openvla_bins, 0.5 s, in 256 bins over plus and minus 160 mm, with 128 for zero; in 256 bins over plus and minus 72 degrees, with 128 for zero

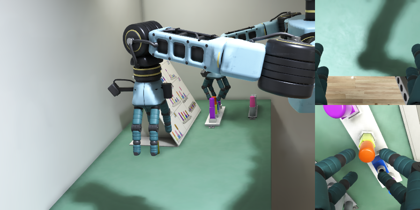R 247 -38 1755, 8 96 28, -74 -13 66, 30, tips 19 -23 131, 19 23 131, -19 23 131, -19 -23 131. L -9 72 927, 8 95 29, 25 -30 92, 112, tips 19 66 131, 19 -66 131, -19 -66 131, -19 66 131. Base. Camera 582, -8 -95 -29

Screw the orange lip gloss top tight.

128 128 128 128 127 128 8 128 134 127 128 120 126 128 121 126 128 135 127 128 128 128 128 128 128 255 128 128 128 128 128 128 128 128 128 128 128 128 128 128 128
